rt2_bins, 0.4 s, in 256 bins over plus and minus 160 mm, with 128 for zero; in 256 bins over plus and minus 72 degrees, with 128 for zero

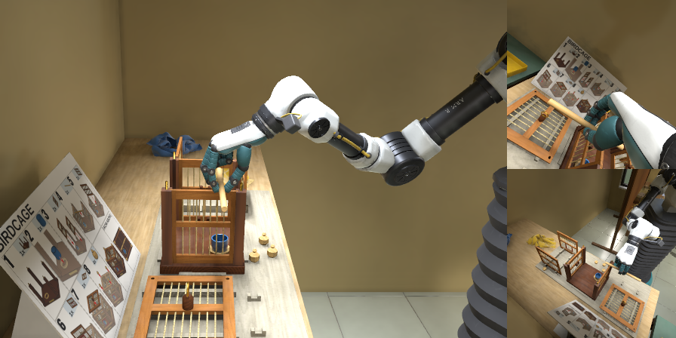R 545 -458 258, 15 -8 -99, 87 -46 17, 7, tips 15 36 123, 24 58 125, 7 58 124, -10 43 56, -22 41 51. Base. Camera 1011 296 621, -55 -76 -34, -82 57 5

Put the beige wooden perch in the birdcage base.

0 106 59 130 128 128 126 255 129 127 128 128 128 128 128 128 128 128 128 128 128 128 128 128 128 128
